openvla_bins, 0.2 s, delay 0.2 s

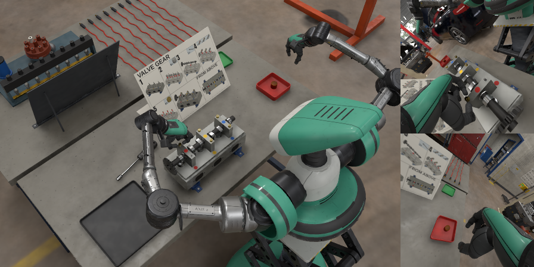R 384 -315 1682, 2 61 79, -43 -71 55, 23, tips 15 21 125, 15 73 125, 6 44 74, -10 40 66, -21 39 59. L -78 45 1538, 1 61 79, -89 37 -27, 9, tips 18 -30 106, 19 -63 108, 6 -44 68, -10 -42 59, -22 -40 54. Base. Camera 1404, -2 -61 -80

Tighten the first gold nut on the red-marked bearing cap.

128 128 128 128 128 128 60 128 128 128 128 128 128 128 128 128 128 128 128 128 128 128 128 128 128 128 81 65 21 128 128 128 128 128 128 128 128 129 128 128 129 128 128 129 128 128 128
